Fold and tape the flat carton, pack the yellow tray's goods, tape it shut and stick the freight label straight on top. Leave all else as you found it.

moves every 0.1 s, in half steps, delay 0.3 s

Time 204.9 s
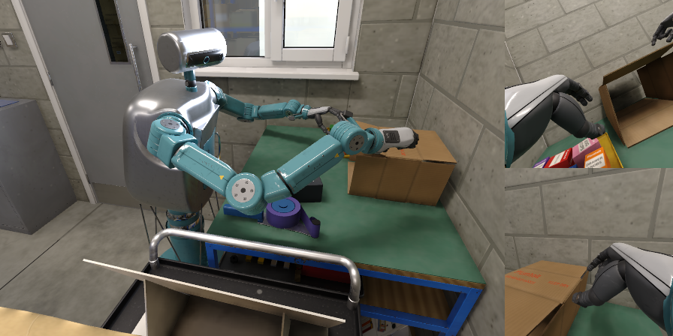C529 R600586430547563561588464469036t515511625i515581625m506544574e492597392 L585610533556564447433572516055t515488624i521419625m504418625e487615606

R522500566500492500500 L491500560500492500500 B499494480
R519502561500492500500 L493500556500492500500 B499495482
R518500556500494500500 L493500552500492500500 B499495483
R517500550500494500500 L493502545500494500500 B500495485
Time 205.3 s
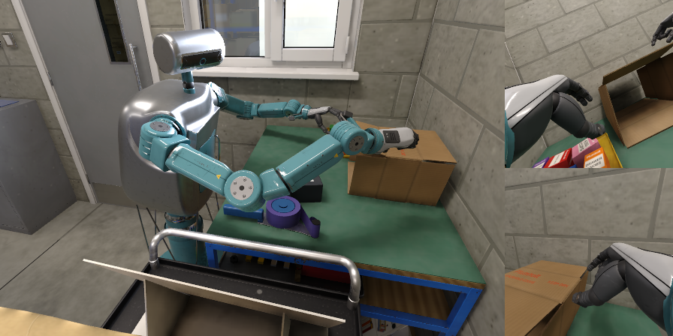C529 R600586430547563561588464470036t515511625i515581625m506544574e491596393 L585611533556564447433572516055t515488624i521419625m504418625e486612606

R515500541 L495500538501496499500 B500496487
R512500533500496500500 L498500533500496500500 B499497490
R510498527 L497500525500496500500 B499497492
R506498520500498500500 L497502517 B500498494
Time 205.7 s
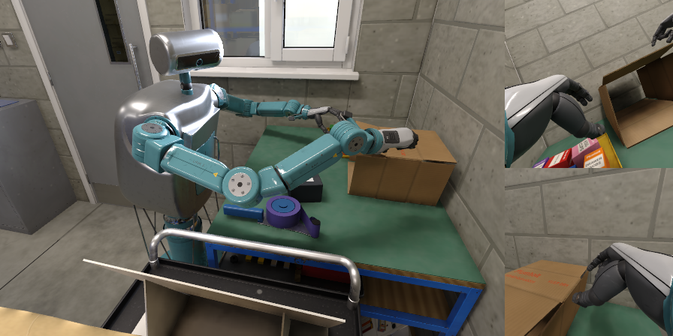C529 R599586430547563561588464470036t515511625i515581625m506544574e490594395 L585611533556564447433573517055t515488624i521419625m504418625e485609606

R504502510 L500500508
hold
L499500501500498500500
hold
